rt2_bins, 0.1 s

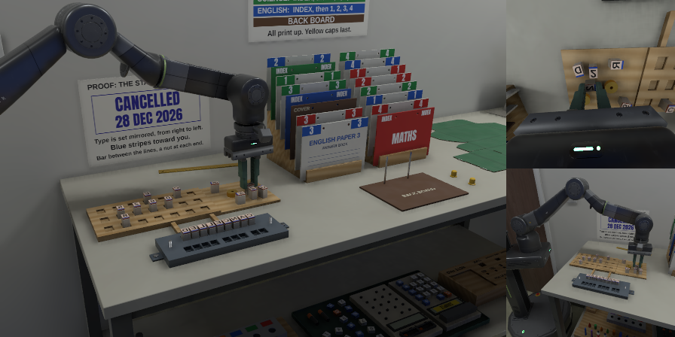R 719 -293 886, -1 0 -100, -94 34 0, 19. Base. Camera -112 -1001 1343, 72 60 -36, 64 -77 0

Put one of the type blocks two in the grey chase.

0 128 128 133 128 128 128 255 128 128 128
